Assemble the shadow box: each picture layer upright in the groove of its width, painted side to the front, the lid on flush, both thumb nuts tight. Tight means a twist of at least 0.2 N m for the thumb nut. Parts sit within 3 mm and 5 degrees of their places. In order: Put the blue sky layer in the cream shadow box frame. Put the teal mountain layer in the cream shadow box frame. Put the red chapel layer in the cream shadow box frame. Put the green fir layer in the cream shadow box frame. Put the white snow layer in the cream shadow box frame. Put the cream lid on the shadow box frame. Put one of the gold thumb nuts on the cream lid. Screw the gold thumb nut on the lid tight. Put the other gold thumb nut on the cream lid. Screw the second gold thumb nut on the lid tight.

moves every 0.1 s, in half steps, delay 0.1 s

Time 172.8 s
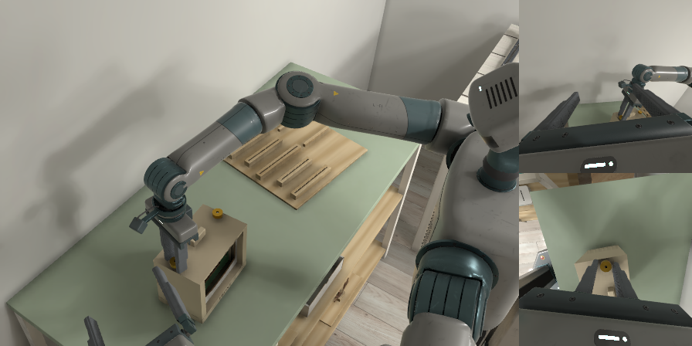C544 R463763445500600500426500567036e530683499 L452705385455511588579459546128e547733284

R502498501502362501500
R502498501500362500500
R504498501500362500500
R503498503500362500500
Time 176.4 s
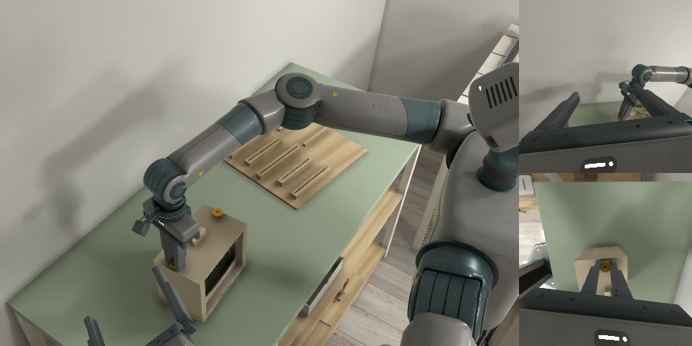C544 R463763445500600500433500575024e529684498 L452705385455511588579459546128e547733284

R504498501500634500500e502484486
R504498501498634499500
R504498501498632499500
R504498501500632500500
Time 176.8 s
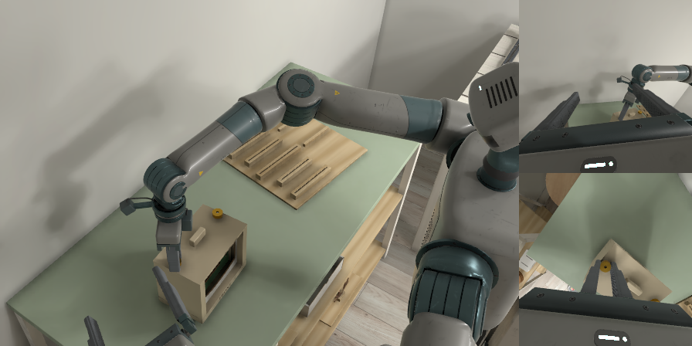C544 R463764445500600500518500598024e530681497 L452705385455511588579459546128e547733284

R504498501500634500500
R504498499500634500500
R504498499498634499500
R504498499498632499500
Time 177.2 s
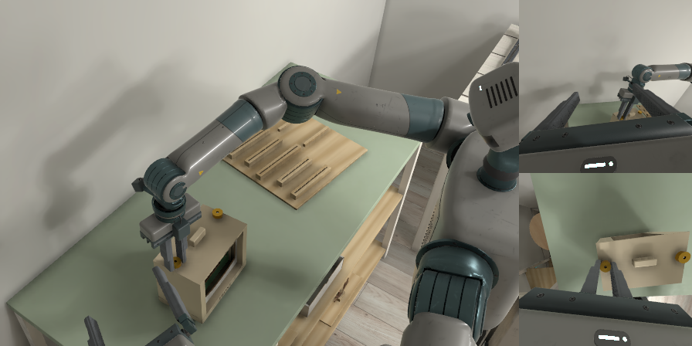C544 R463764445500600500577500563024e530679496 L452705385455511588579459546128e547733284

R504498499498632499500
R504498499500608500500
R504498499500566500500
R504498499500528500500
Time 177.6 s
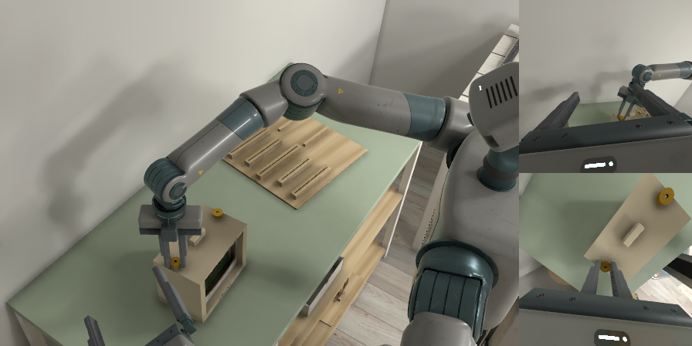C544 R463764445500600500600500493024e531675495 L452705385455511588579459546128e547733284

hold
hold
hold
R504498499500500500512
hold
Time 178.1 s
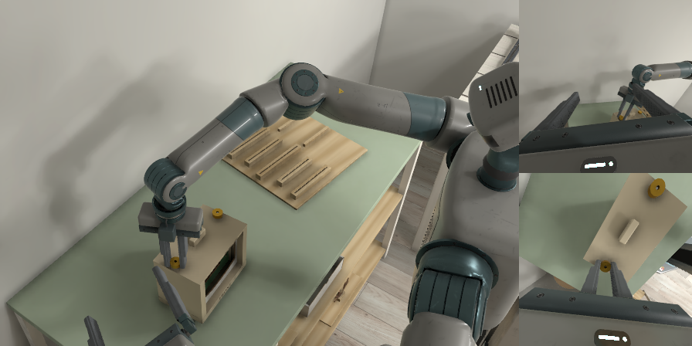C544 R463764445500600500599500489024e531675494 L452705385455511588579459546128e547733284

hold
hold
R503496505500474500500
R503496505499430502500
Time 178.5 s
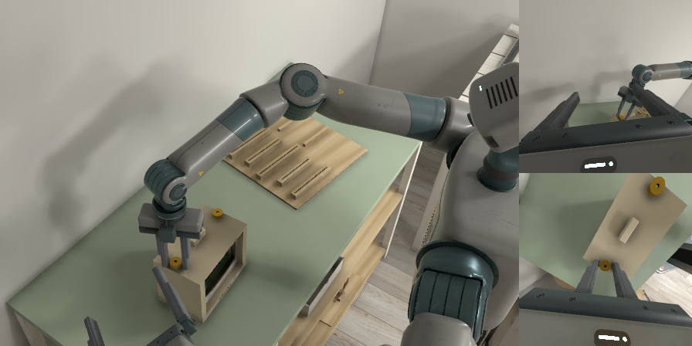C544 R463764445500600500599500489036e530675494 L452705385455511588579459546128e548733284

R503498503499390502500
R502498501500370500500
R502498501500364500500
R502498501500362500500
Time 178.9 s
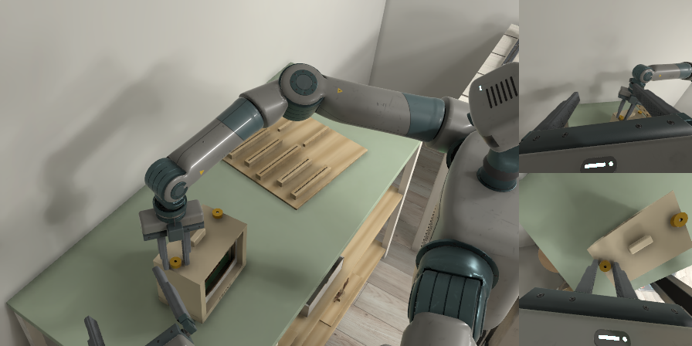C544 R463763445500600500591500541036e530677496 L452705385455511588579459546128e547733284

R504498501499362502500
R504498501499362502500
R504498501500362500500
R504498501500362500500
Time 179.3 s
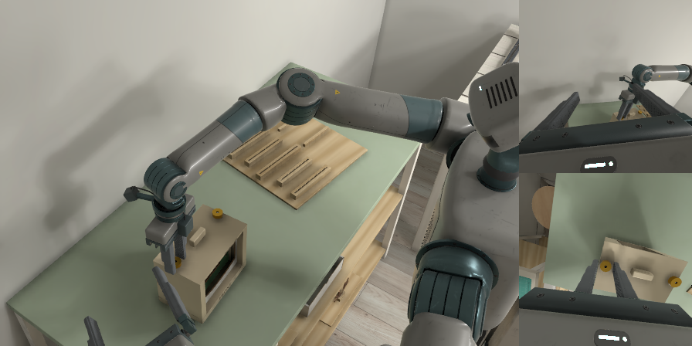C544 R463764445500600500521500598036e530682498 L452705385455511588579459546128e547733284

R502498501499362502500
R504498501499362502500
R503498503499362502500e499510498
R504498501502362501500
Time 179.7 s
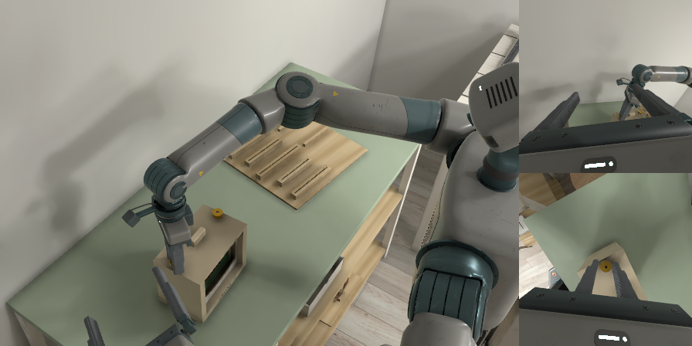C544 R463764445500600499441500581036e529684499 L452705385455511588579459546128e547733284

R504498501502362501500
R502498499500362500500
R504498501500364500500
R503498503500364500500
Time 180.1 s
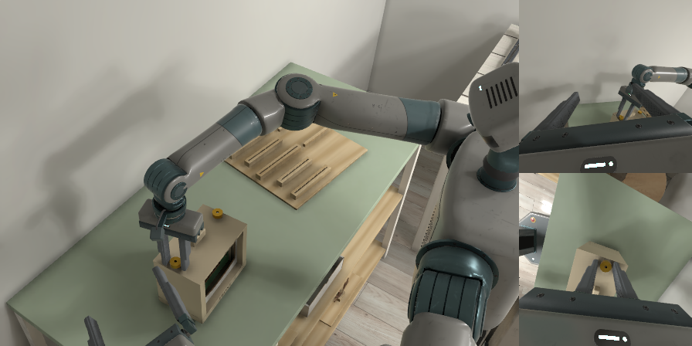C544 R463763445500600500402500521036e529685499 L452705385455511588579459546128e547733284

R503498503499362502500
R504498501500362500500
R502498501500362500500
R502498499500362500500
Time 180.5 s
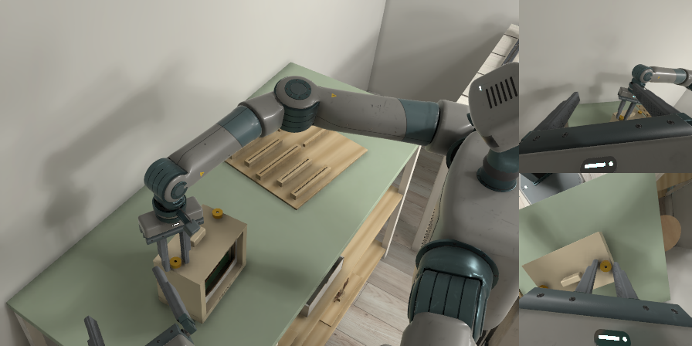C544 R463764445500600500419500442036e529688500 L452705385455511588579459546128e547733284

R504498501499362502500
R504498501499362502500
R503496503501374502500
R504498501502394501500
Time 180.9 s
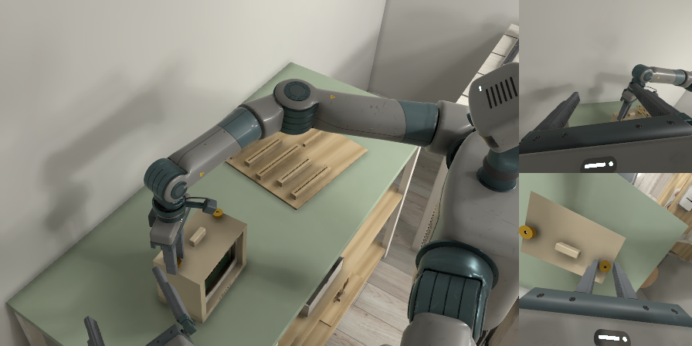C544 R463764445500600499488499401036e529689500 L452705385455511588579459546128e547733284

R504498501502424501500
R504498501500458500500
hold
hold
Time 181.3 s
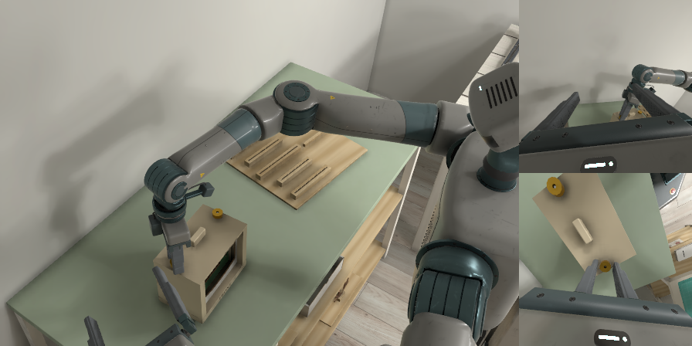C544 R463764445500600500540500408036e529690500 L452705385455511588579459546128e547733284

R504498501500500500464
hold
hold
hold
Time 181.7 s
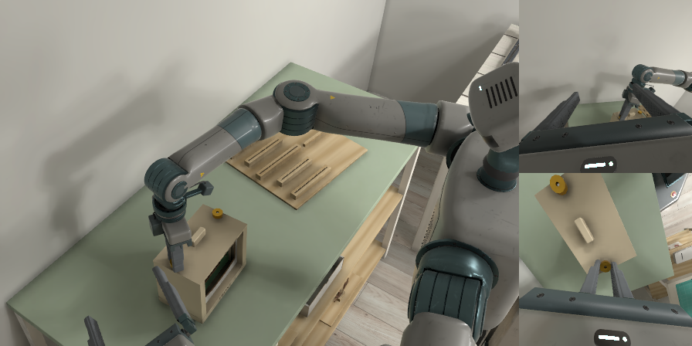C544 R463764445500600500541500409025e529690500 L452705385455511588579459546128e547733284

R502498501500524500500
R502498501500568500500
R502498501500606500500
R502498501500626500500
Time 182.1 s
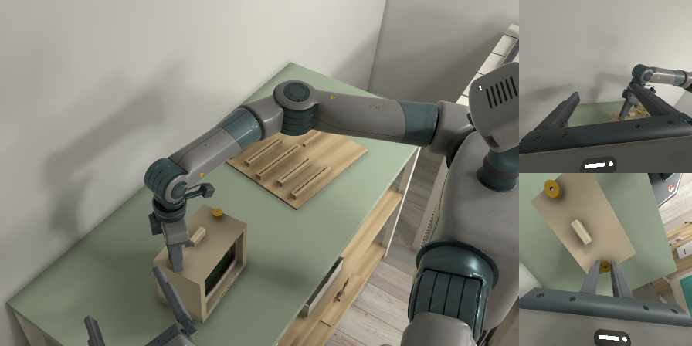C544 R463764445500600500527500404025e529690500 L452705385455511588579459546128e547733284

R502498501500632500500e501492490
R502498501500632500500
R502498501500632500500
R504498501500632500500
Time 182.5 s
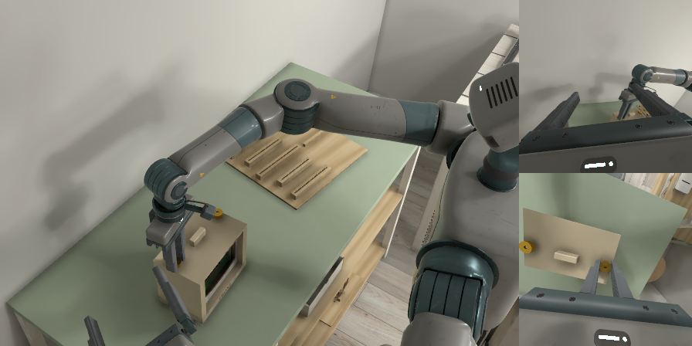C544 R463764445500600500452500412025e529689500 L452705385455511588579459546128e547733284

R504498501500634500500
R504498501498634499500
R504498501498634499500
R504498501498634499500e499490489
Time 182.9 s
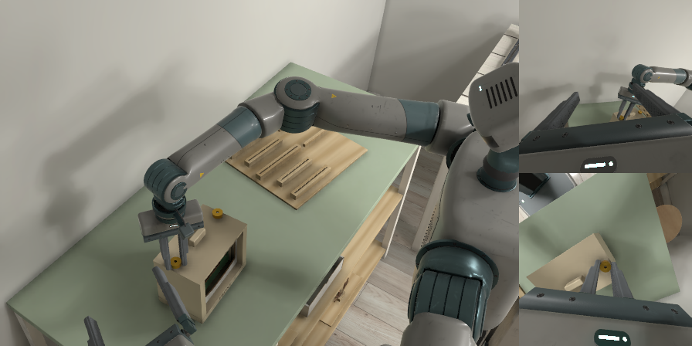C544 R463764445500600500403500474025e529687499 L452705385455511588579459546128e547733284

R504498501500632500500
R504498501500632500500
R504498501500632500500
R504498501500634500500
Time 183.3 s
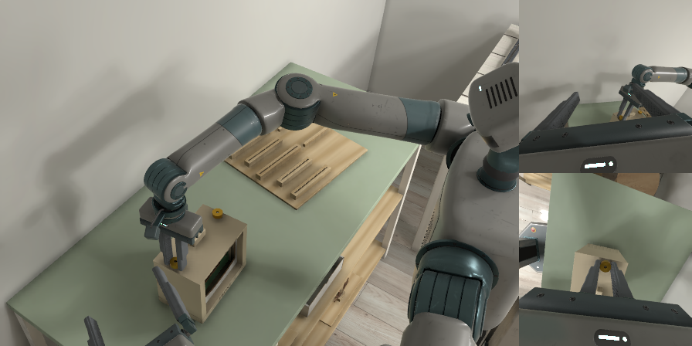C544 R463764445500600500420500560025e529684499 L452705385455511588579459546128e547733284

R504498501498634499500
R504498501498634499500
R506498502498634499500
R506498502498632499500
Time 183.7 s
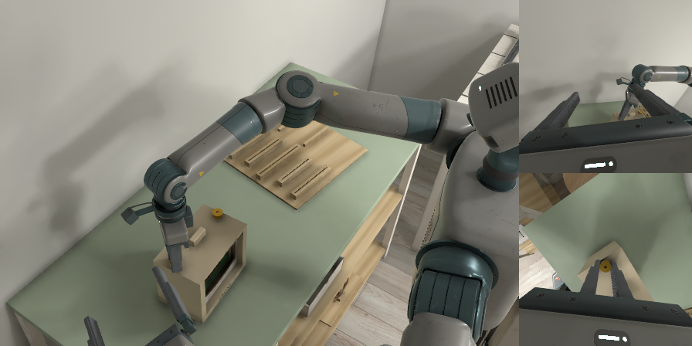C544 R463764445500600500478500598025e530683498 L452705385455511588579459546128e547733284

R504498501498632499500
R504498499498632499500e500486484
R504498499498634499500
R504498499498634499500
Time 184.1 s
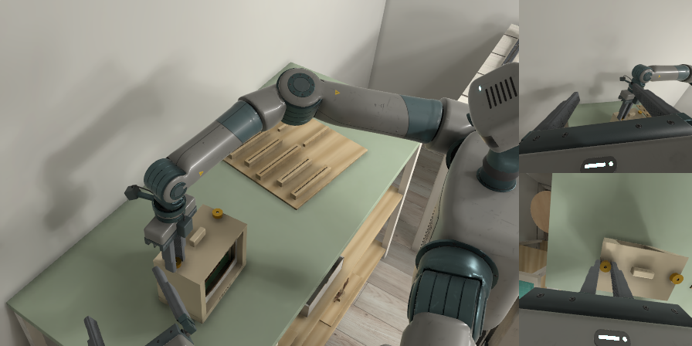C544 R463764445500600500555500584025e530680497 L452705385455511588579459546128e547733284

R504498499500634500500
R504498499500632500500
R504498499500608500500
R504498499500566500500
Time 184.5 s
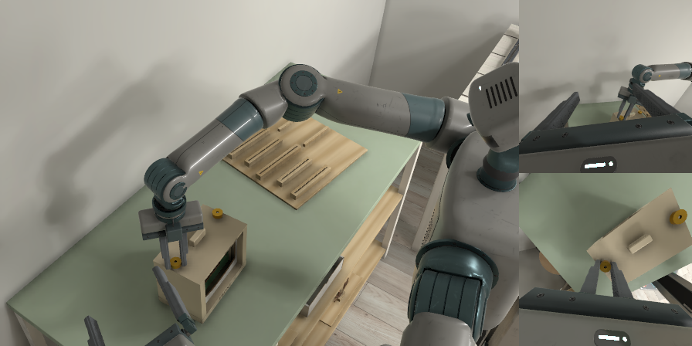C544 R463764445500600500600500509025e530676495 L452705385455511588579459546128e547733284

hold
hold
hold
hold
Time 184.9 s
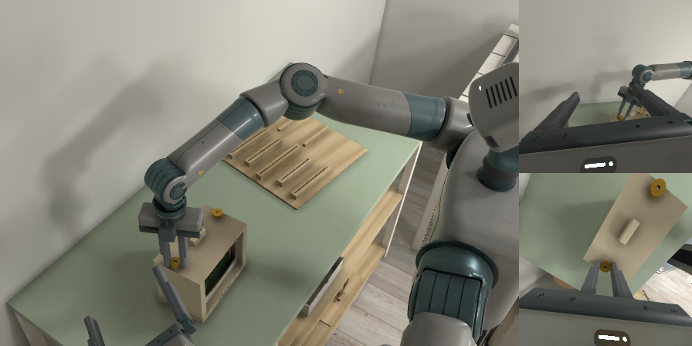C544 R463764445500600500599500489025e531675495 L452705385455511588579459546128e547733284

R504498499500500500511
hold
hold
hold
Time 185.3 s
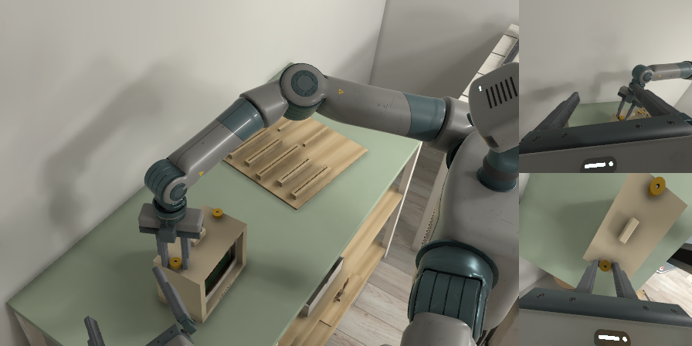C544 R463764445500600500599500489036e530675494 L452705385455511588579459546128e548733284

R501498504500474500500
R503498503500430500500
R503498503500390500500
R504496501499370502500
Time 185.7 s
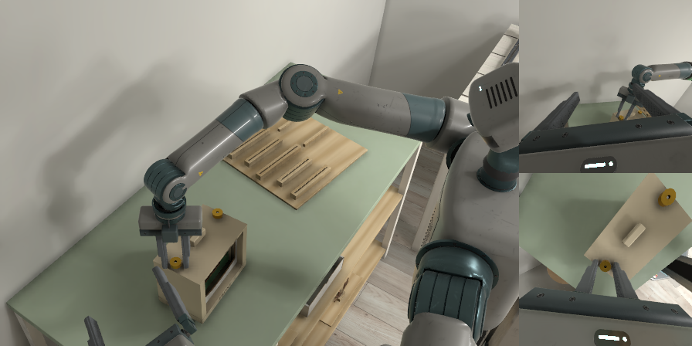C544 R463764445500600500599500513036e530676495 L452705385455511588579459546128e547733284

R502496501499364502500
R504498501500362500500
R504498501500362500500
R504498501500362500500
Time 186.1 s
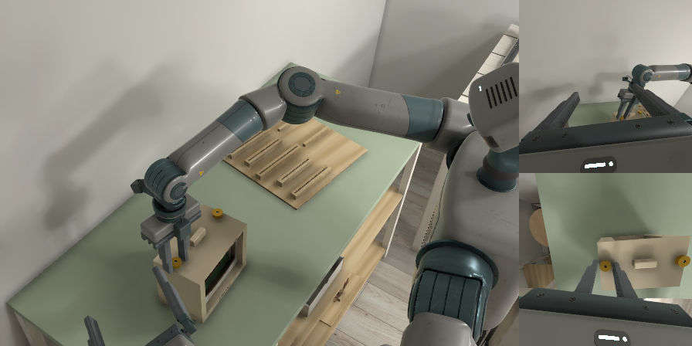C544 R463764445500600500558500581036e530680497 L452705385455511588579459546128e547733284

R502498501499362502500
R502498501499362502500
R503498503499362502500
R504498501500362500500
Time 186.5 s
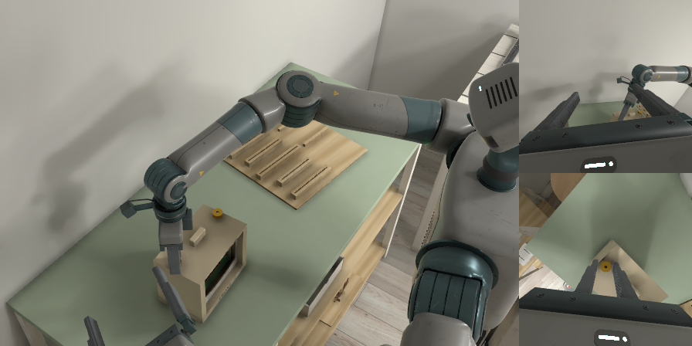C544 R463764445500600500469500595036e530683499 L452705385455511588579459546128e547733284

R504498501500362500500
R504498501502362501500
R504498501501364502500e496510493
R504498501499364502500
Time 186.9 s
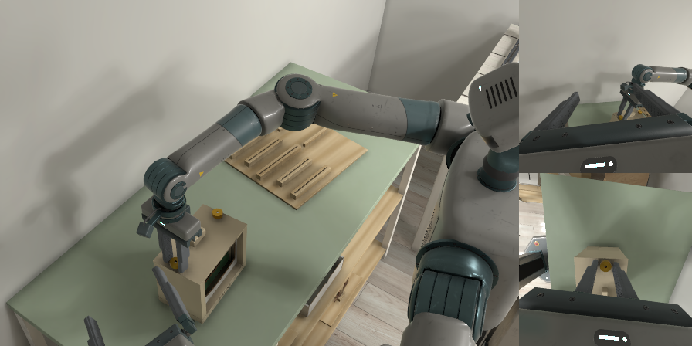C544 R463764445500600500409500541036e529686499 L452705385455511588579459546128e547733284

R502498501500362500500
R504498501500362500500
R504498501500362500500
R504498501500362500500
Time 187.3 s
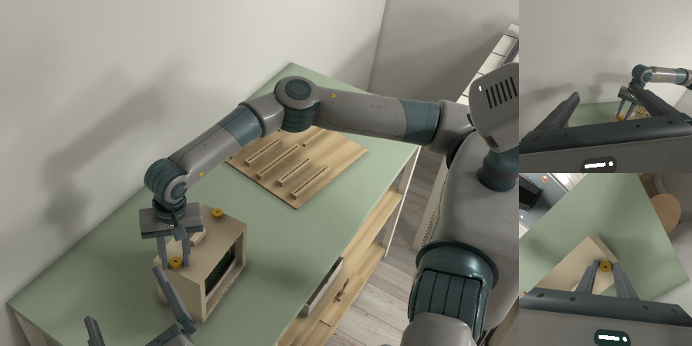C544 R463764445500600500408500460036e529687500 L452705385455511588579459546128e547733284

R504498501500362500500
R504498501502362501500
R502498501501362502500
R502498501499362502500
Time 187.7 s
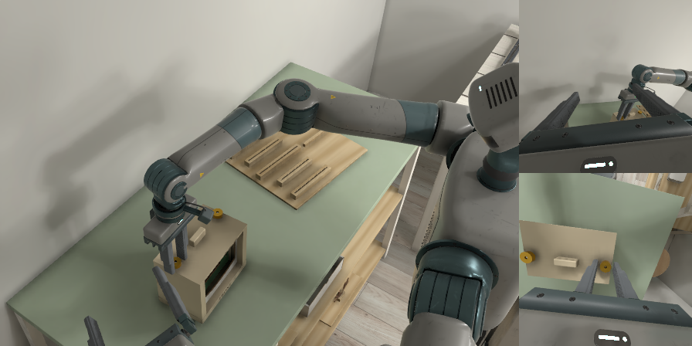C544 R463764445500600500458500409036e529689500 L452705385455511588579459546128e547733284

R504498501500374500500
R503498503500394500500
R504498501500424500500
hold
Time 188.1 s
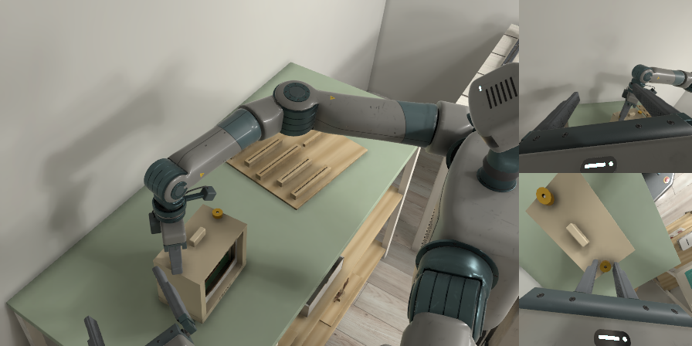C544 R463764445500600500534500406036e529691500 L452705385455511588579459546128e547733284

R504498501500484500500
hold
R504498501500500500464
hold
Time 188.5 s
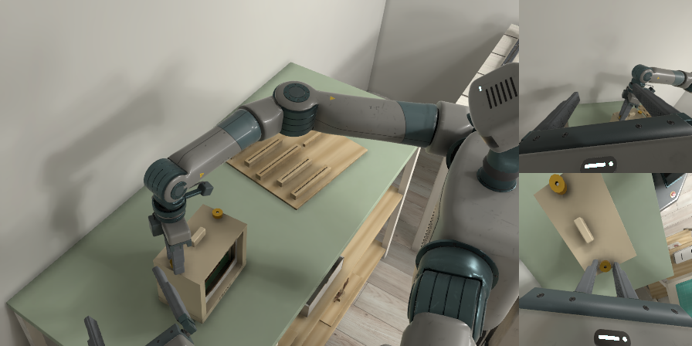C544 R463764445500600500541500409028e529691500 L452705385455511588579459546128e547733284

hold
hold
R504498501500524500500
R504498501500566500500
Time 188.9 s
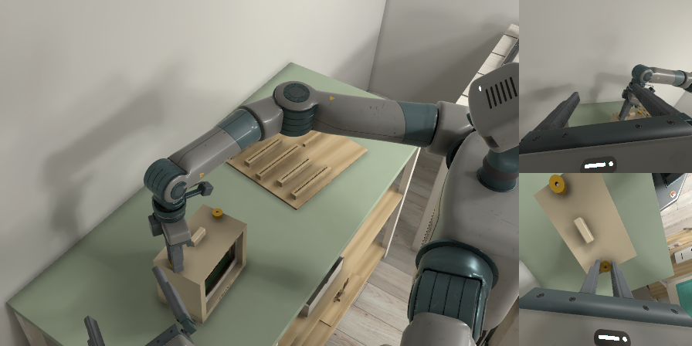C544 R463764445500600500537500407026e529691500 L452705385455511588579459546128e547733284

R504498501500606500500
R504498501500626500500e499490489
R504498501500632500500
R504498501500632500500
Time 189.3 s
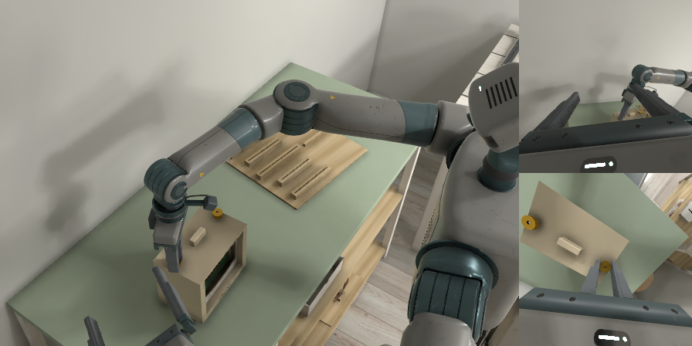C544 R463764445500600500470500405026e529689500 L452705385455511588579459546128e547733284

R504498501500632500500
R504498501500632500500
R504498501500634500500
R504498501500634500500
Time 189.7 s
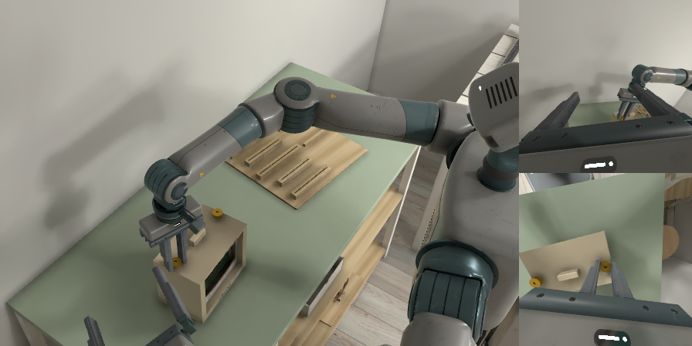C544 R463764445500600500411500455026e529687500 L452705385455511588579459546128e547733284

R504498501498634499500
R504498501498632499500
R504498501498634499500
R504498501500634500500
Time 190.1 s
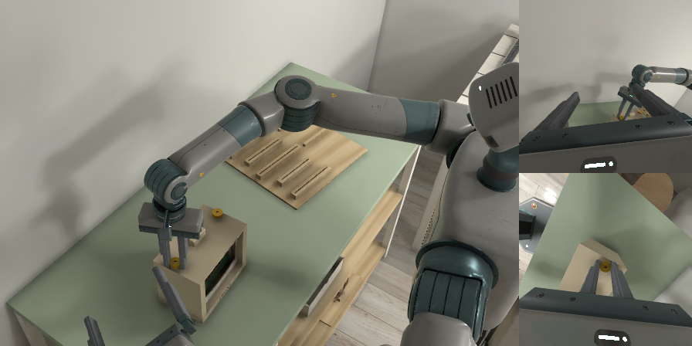C544 R463764445500600500406500533026e529686499 L452705385455511588579459546128e547733284

R504498501500634500500e501488488
R504498501498632499500
R504498501498632499500
R504498501498632499500
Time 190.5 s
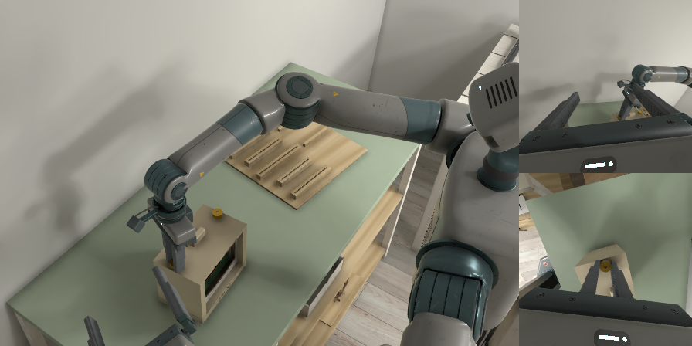C544 R463764445500600500450500586026e529684499 L452705385455511588579459546128e547733284

R504498501498634499500
R504498501498634499500
R504498501498634499500
R504498501498634499500
